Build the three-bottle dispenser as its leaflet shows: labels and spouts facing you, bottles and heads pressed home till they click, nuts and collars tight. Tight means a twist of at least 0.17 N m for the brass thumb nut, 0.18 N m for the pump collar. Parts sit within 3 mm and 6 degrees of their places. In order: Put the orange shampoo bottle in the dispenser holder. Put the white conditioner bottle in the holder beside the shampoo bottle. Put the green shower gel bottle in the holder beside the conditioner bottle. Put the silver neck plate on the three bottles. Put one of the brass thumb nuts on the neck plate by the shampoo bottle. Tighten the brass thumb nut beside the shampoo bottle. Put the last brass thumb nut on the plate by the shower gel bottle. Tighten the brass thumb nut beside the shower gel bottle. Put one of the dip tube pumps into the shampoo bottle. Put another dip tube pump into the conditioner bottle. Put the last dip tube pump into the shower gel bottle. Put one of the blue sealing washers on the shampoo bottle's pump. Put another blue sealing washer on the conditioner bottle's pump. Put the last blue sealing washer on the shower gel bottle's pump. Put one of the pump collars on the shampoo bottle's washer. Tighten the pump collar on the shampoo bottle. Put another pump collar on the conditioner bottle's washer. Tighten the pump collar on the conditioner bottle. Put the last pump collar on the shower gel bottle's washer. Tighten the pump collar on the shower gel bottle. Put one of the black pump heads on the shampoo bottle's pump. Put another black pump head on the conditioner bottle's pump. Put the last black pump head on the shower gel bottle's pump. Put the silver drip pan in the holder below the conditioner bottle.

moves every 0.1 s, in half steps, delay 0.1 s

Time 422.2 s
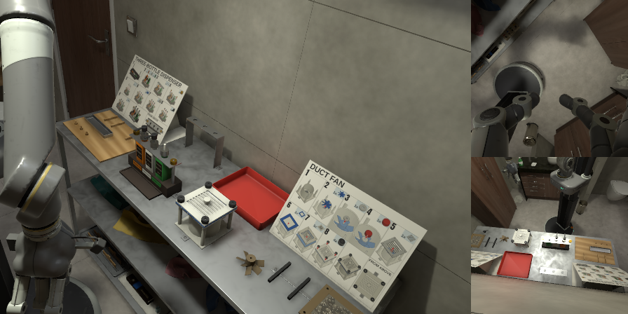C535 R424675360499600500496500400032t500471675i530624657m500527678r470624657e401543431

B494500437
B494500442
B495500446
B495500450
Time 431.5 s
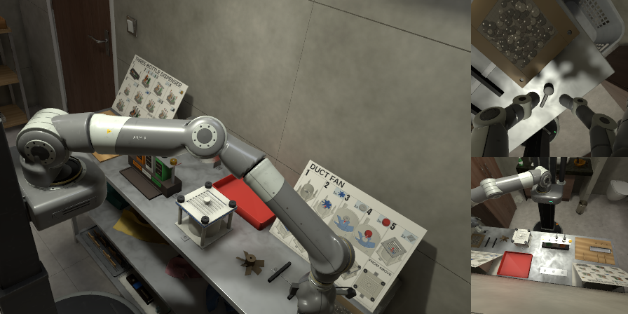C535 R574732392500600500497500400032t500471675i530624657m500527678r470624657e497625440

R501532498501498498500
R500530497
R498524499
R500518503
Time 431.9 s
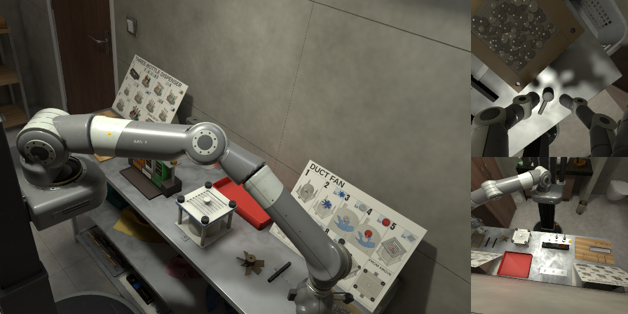C535 R574738391500600500498500400032t500471675i530624657m500527678r470624657e497629439

R502510501
hold
hold
hold
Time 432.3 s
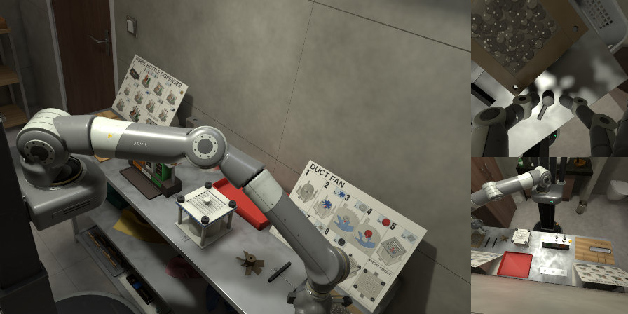C535 R575740392501600500498500400032t500471675i530624657m500527678r470624657e497630439

Rt500503500m500496500
Rt500510500m500490500
Rt500503500i500499501m500495499r500499501
Ri500501499m500498500r500501500
Rt500504500m500496500
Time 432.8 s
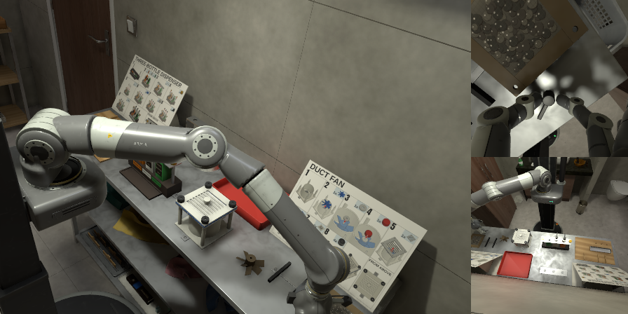C535 R575740392501600500498500400021t500476675i530624658m500520677r470624657e497630439

Rt500504501i500501499m500497501
Rm500496500
Rt500501499i500499501m500496498r500499501
Rt500506497i500494505m500488495r500496503
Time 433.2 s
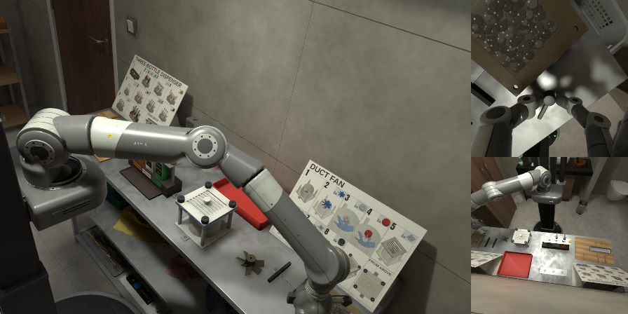C535 R575740392501600500498500400018t500478676i530625657m500519678r470625656e497630439

Rt500511495i500493506m500481492r500492507
R500498500t500513495i500493506m500480492
R500490500t500514495i500492506m500480492r500492506
R500482500i500492506r500492506
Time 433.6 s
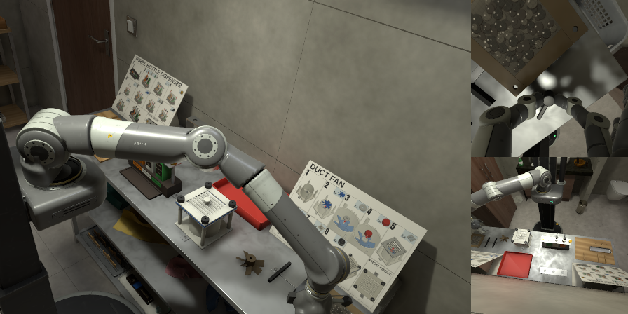C535 R575739392501600500498500400015t500479675i530617664m500517677r470617663e497630439

R499472502i500492506r500492506
R499466502i500492505r500492505
R500466500i500492505r500492505
R500472500i500493504r500494504
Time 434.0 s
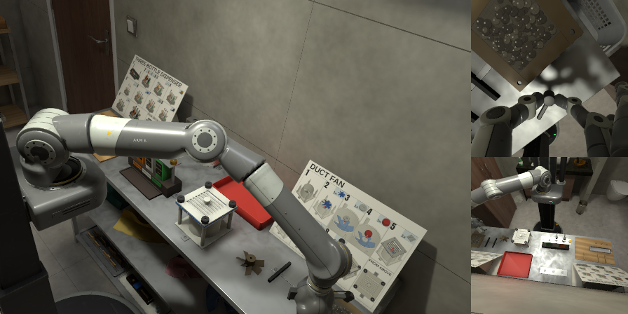C535 R575734392501600500498500400015t500479675i530608670m500517677r470608670e497625440

R498484499i500493504r500493504
hold
R500500500i500495502r500498501
Rr500498501
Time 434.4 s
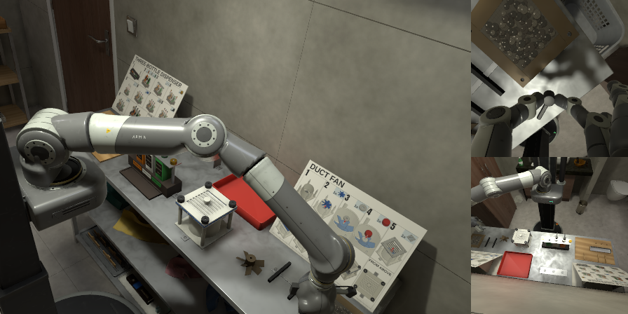C535 R575731392501600500498500400015t500479675i530600674m500517677r470601674e497624440

R498498503i500497501r500498501
R488492516500496500500i500496502
R475484531500492500500e493464543
R459474552500488500500
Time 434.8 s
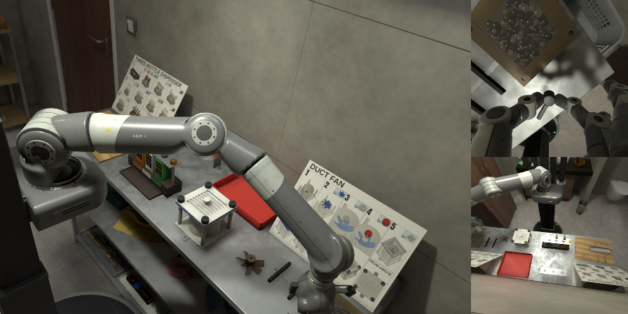C535 R573730394501600500500500400015t500479675i530596676m500517677r470599675e496619445

R448468566499484502500
R441464573499482502500
R439464577500482503500
R438462578500482503500
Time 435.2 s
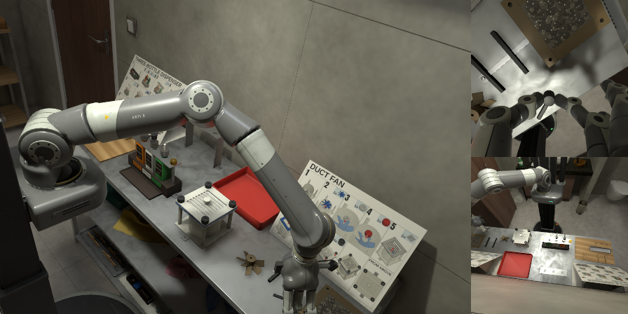C535 R561723408501600500512500401015t500479675i530594677m500517677r470599675e489602460

R439462579500480503500
R439462579500480503500
R439464577500482503500
R439464577500482503500
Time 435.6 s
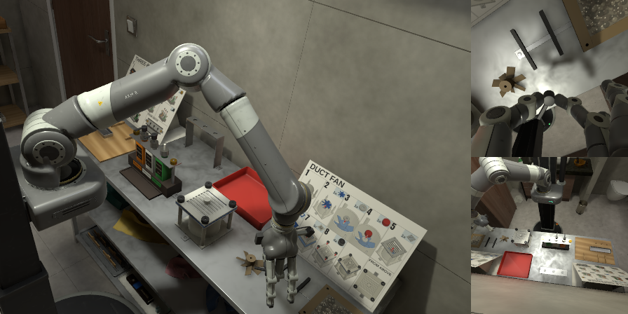C535 R546714428501600500527500404015t500479675i530594677m500517677r470599675e478586471

R439462577500480503500
R439462577500480503500
R438464578500482503500e436450538
R440464578500482503500e433452536
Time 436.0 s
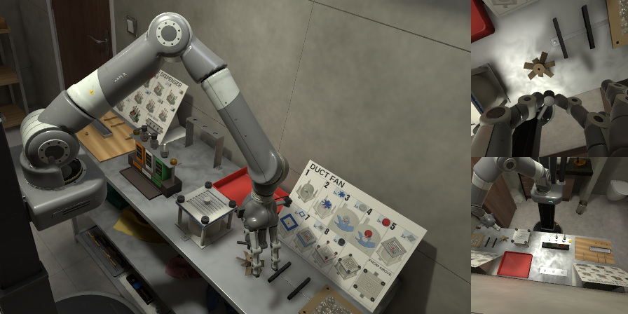C535 R532705444501600500541500409015t500479675i530594677m500517677r470599675e464573479

R440462578500482503500e430452526
R439464577499480502500e428454519
R439466577500480500500e426458515
R438468578502482501500
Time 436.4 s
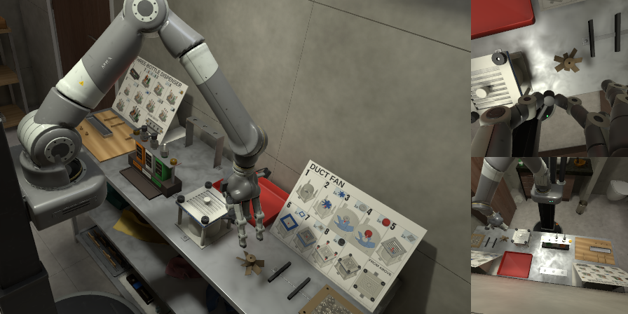C535 R520698459501600500553499415015t500479675i530594677m500517677r470599675e447563484

R438472578500482503500
R439474579500480503500
R438478581500480503500
R435482581499482502500
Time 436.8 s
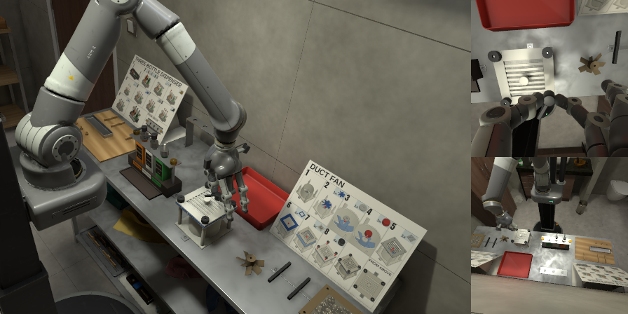C535 R506692477501600501564500424015t500479675i530594677m500517677r470599675e432555484

R435486581499482502500
R435488581502480501500
R436492580502480501500
R436496580500482503500
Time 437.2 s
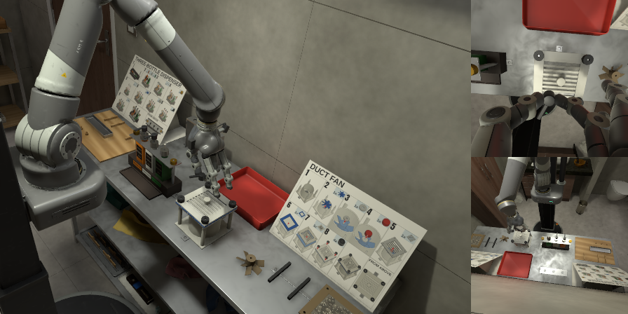C535 R492689495501600500575500434015t500479675i530594677m500517677r470599675e420551483

R434498583500482503500
R435500584502482501500
R435500581500482500500
R435500581500480500500
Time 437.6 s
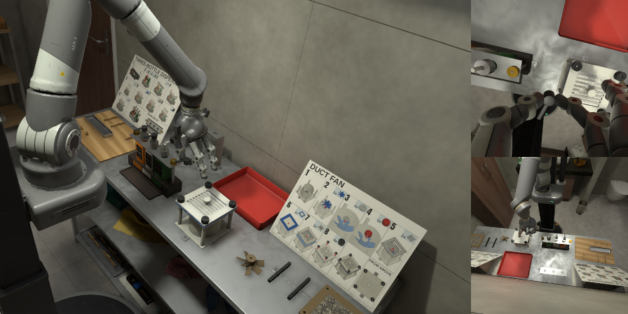C535 R478689513500600500583500445015t500479675i530594677m500517677r470599675e412551485

R435500581502482501500e466504517
R439500577502482501500
R445500569502484501500
R458500553502488501500
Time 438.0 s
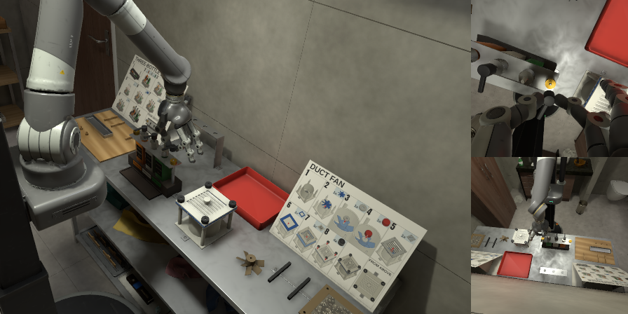C535 R464689531500600500590500457015t500479675i530594677m500517677r470599675e405552489

R471500536502492501500
R486498517
hold
hold
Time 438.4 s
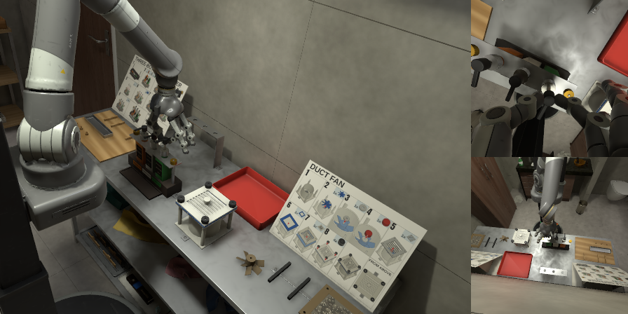C535 R458689537500600500592500462015t500479675i530594677m500517677r470599675e404552490

R500500500
R500502500
R500504500
R500506497
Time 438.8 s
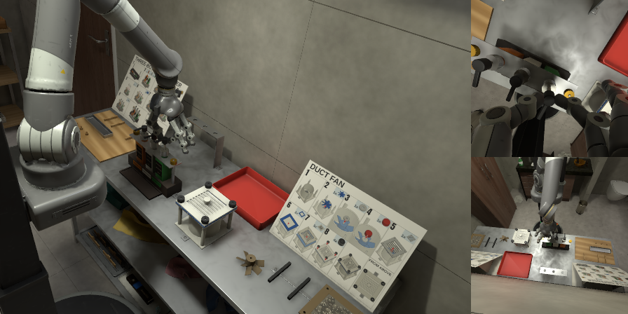C535 R458689537500600501592501462015t500479675i530594677m500517677r470599675e404552490

R500508497500498500500
R500508500
R502506501
R500506500
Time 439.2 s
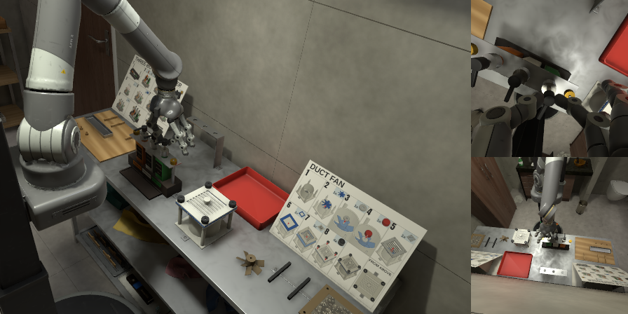C535 R458691537500600501593501463015t500479675i530594677m500517677r470599675e404553491

R500508500
R500508500
hold
hold
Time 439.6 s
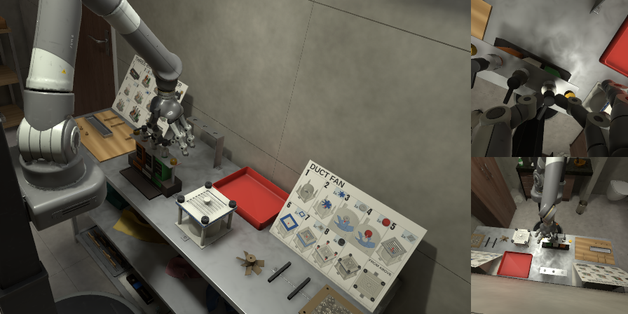C535 R458691537500600501593501463015t500479675i530594677m500517677r470599675e404553491

hold
R501510498
R501516498
R500518497
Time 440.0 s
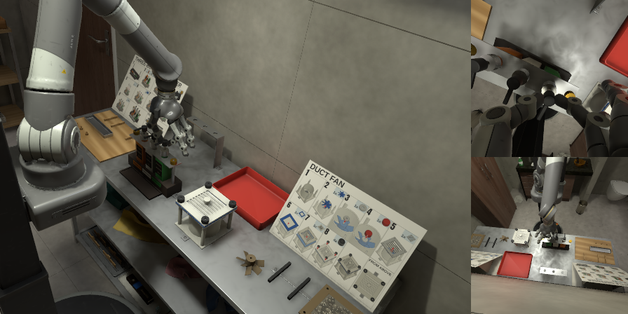C535 R458692537500600501593501462015t500479675i530594677m500517677r470599675e405553492

R500518497
R500516500
R500510500
R501508498
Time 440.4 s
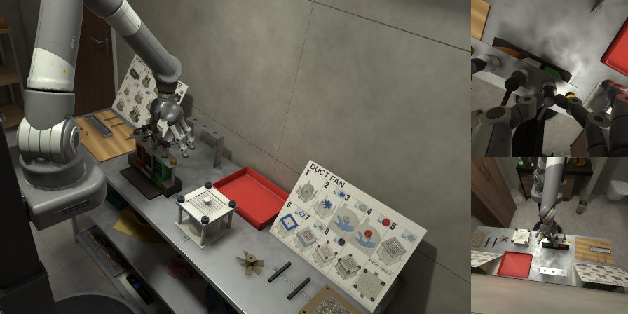C535 R458693537500600501593501462015t500479675i530594677m500517677r470599675e405554493

R501504498
R500502500
R500500500
hold
hold
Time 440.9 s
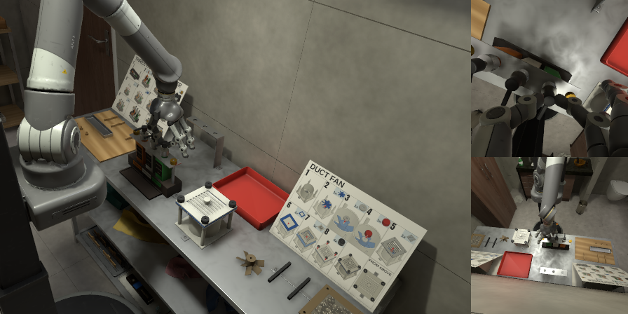C535 R458693537500600501593501462017t500478675i530594677m500519678r470598675e405554492

Rt500510496m500485494r500499500
Rt500503499m500495498
Rt500499500m500501500r500501500
Rt500498500m500502500r500501500
Rt500497500m500503500
Rt500496500m500504500
Rt500493500i500515492m500507500r500512493
Rt500495500i500520488r500518488
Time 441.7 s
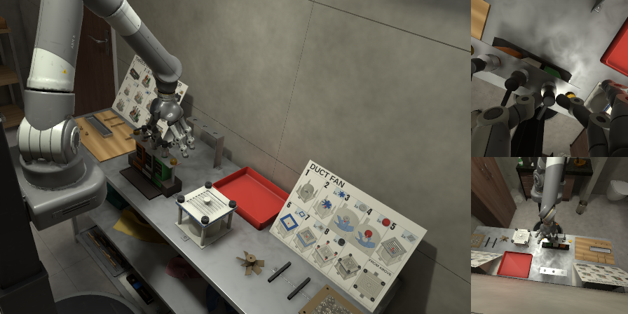C535 R458693537500600501593501462025t500474675i530597676m500523678r470601674e405554492

Ri500521487r500518488
Ri500516489r500514489
Ri500511492r500509492
Ri500507494r500505495
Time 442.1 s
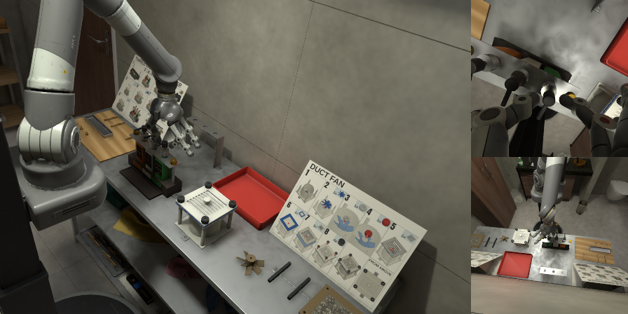C535 R458693537500600501593501462032t500471675i530620661m500527678r470620662e405554492

Ri500504496
Rr500505496
R501498498i500502498
R501490498
